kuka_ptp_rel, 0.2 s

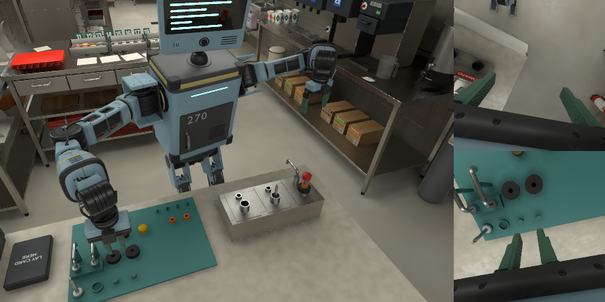R joints 104 67 -90 75 91 -93 21, 484 -528 157, 0 1 -100, 22 98 0, 26. L joints 132 75 -96 117 -71 108 -135, 342 383 296, 0 0 -100, 0 100 0, 110. Torso joints 503. Base. Camera 1089 -547 906, -67 44 -60, 54 84 2

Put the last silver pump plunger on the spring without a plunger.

R: PTP_REL {A1 -0.07, A2 0.77, A3 -1.39, A4 -7.46, A5 0.21, A6 1.33, A7 -8.25}
L: PTP_REL {A1 0.05, A2 -0.02, A3 0.05, A4 0.01, A5 0.03, A6 0.04, A7 0.04}
